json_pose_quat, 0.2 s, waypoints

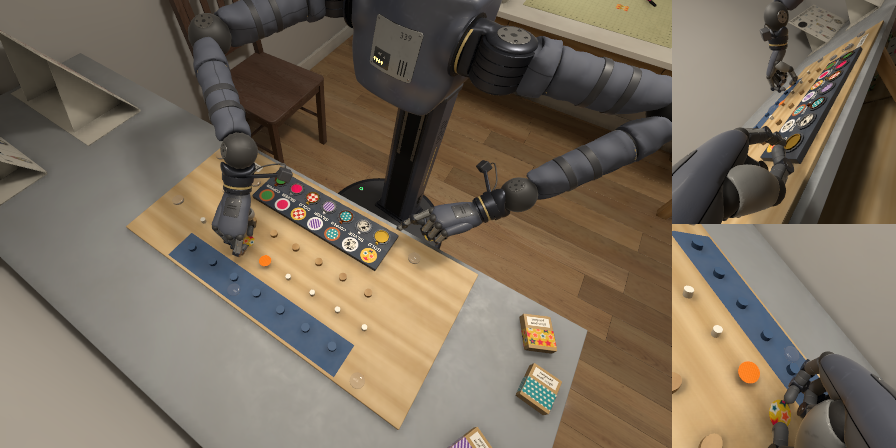R 613 -13 855, 1 0 -100, 87 49 0, 11, tips 17 28 107, 18 64 107, 6 43 70, -10 41 62, -21 39 57. L 311 280 851, 32 -25 -91, -72 56 -40, 0, tips 33 -78 94, 29 -110 121, 5 -40 64, -10 -37 59, -22 -38 54. Base. Camera 785 420 1582, -41 -36 -84, -67 74 1
{"right": {"position": [0.613, -0.013, 0.855], "rotation": [0.003, 0.505, 0.863, 0.001], "gripper": 0.011, "thumb": [0.017, 0.028, 0.107], "index": [0.018, 0.064, 0.107], "middle": [0.006, 0.043, 0.070], "ring": [-0.010, 0.041, 0.062], "little": [-0.021, 0.039, 0.057]}, "left": {"position": [0.311, 0.280, 0.851], "rotation": [0.092, -0.432, 0.878, -0.185], "gripper": 0.000, "thumb": [0.033, -0.078, 0.094], "index": [0.029, -0.110, 0.121], "middle": [0.005, -0.040, 0.064], "ring": [-0.010, -0.037, 0.059], "little": [-0.022, -0.038, 0.054]}, "base": [0.000, 0.000, 0.000]}

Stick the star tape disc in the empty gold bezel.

{"right": {"position": [0.578, 0.021, 0.858], "rotation": [0.001, 0.478, 0.878, 0.000], "gripper": 0.009, "thumb": [0.017, 0.028, 0.106], "index": [0.018, 0.063, 0.107], "middle": [0.006, 0.043, 0.071], "ring": [-0.010, 0.041, 0.063], "little": [-0.021, 0.039, 0.056]}, "left": {"index": [0.029, -0.109, 0.121], "middle": [0.005, -0.041, 0.064]}}
